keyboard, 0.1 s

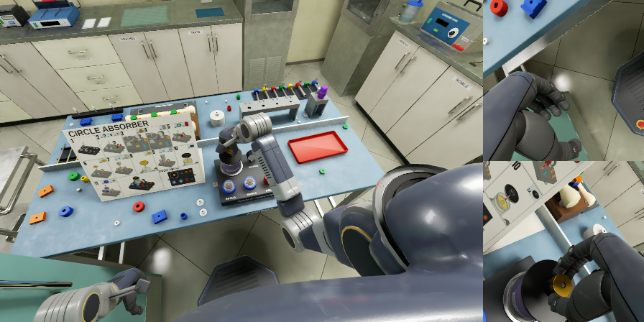R -44 576 430, 1 100 -1, -64 1 77, 22, tips 15 28 124, 24 64 126, 6 66 125, -10 40 59, -21 40 54. L -279 644 -30, 15 88 -44, 28 -47 -84, 40, tips 15 -19 124, 21 -74 125, 4 -74 126, -12 -75 122, -27 -77 109. Base. Head -18 56. Camera 738, 0 83 55, 100 0 0

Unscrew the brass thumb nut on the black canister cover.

R> d1 q11 x15
